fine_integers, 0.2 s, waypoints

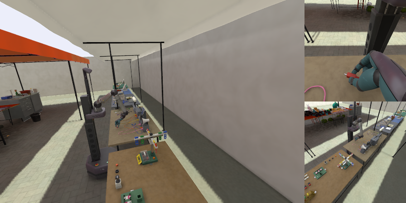R 302 -239 54, -20 -51 -83, -93 37 0, 0, tips 16 35 125, 16 57 126, 7 44 65, -9 41 57, -21 40 52. Base. Camera 327 -2023 882, 28 92 -27, 95 -30 -5
30244,-23856,5395,14699,-21729,4475,18,1583,3534,12477,1583,5741,12550,669,4363,6465,-945,4051,5734,-2128,4024,5193,0,0,0

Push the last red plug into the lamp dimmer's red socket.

32645,-19672,7855,16392,-20650,4954,0,1614,4899,12052,1778,4447,12062,668,4462,6308,-1000,4108,5676,-2094,4030,5184,5,-2,-2
